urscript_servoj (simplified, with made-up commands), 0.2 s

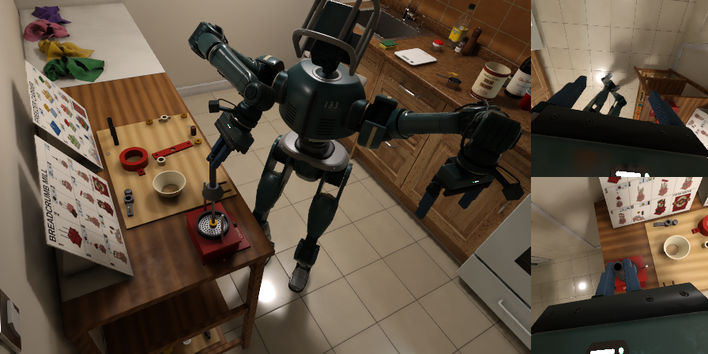R joints 133 18 -111 89 -84 91 97, 527 -115 356, 47 -32 -82, -56 -83 0, 17. L joints 150 49 -130 65 -62 114 -125, 439 432 433, 0 1 -100, 72 -69 0, 110. Torso joints 407. Base. Camera 1095 266 989, -66 -27 -71, -47 88 10
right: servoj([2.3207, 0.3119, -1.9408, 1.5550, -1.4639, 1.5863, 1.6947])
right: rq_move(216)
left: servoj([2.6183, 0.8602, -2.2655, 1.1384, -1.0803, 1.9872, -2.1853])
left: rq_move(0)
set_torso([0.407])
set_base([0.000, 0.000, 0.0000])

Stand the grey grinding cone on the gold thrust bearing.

right: servoj([2.3236, 0.3115, -1.9390, 1.5554, -1.4639, 1.5887, 1.6951])
right: rq_move(255)
left: servoj([2.6197, 0.8618, -2.2656, 1.1408, -1.0806, 1.9872, -2.1843])
